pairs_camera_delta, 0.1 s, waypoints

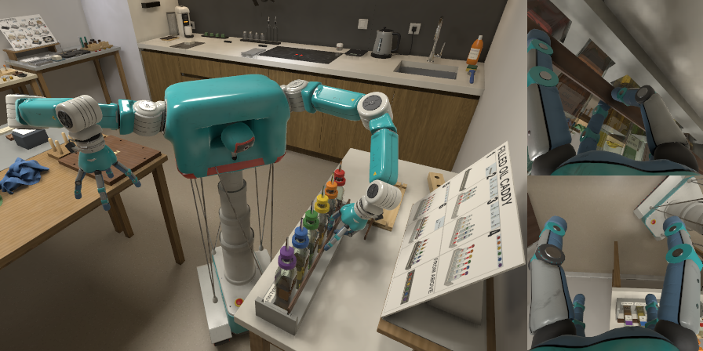R -409 36 819, 2 82 57, 95 -20 25, 126, tips 0 -73 123, 72 0 123, 0 72 123, -72 0 123. L 227 174 981, -44 57 70, 75 66 -7, 3, tips 0 4 120, 86 0 117, 0 -13 126, -86 0 116. Base. Camera 1627, -2 -82 -57

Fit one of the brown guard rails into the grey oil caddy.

R: position x=+0 y=+0 z=+0 rotation rx=-0.2 ry=-0.1 rz=+0.2 thumb thumb_x=+0 thumb_y=+0 thumb_z=+0 index index_x=+0 index_y=+0 index_z=+0 middle middle_x=+0 middle_y=+0 middle_z=+0 ring ring_x=+0 ring_y=+0 ring_z=+0 | L: position x=+0 y=+13 z=+8 rotation rx=+0.0 ry=-0.1 rz=-0.7 grip=-3 thumb thumb_x=+0 thumb_y=+0 thumb_z=+0 index index_x=+0 index_y=+0 index_z=+0 middle middle_x=+0 middle_y=+10 middle_z=-5 ring ring_x=+0 ring_y=+0 ring_z=+0 | base forward=+0 left=+0 turn_left=+0.0
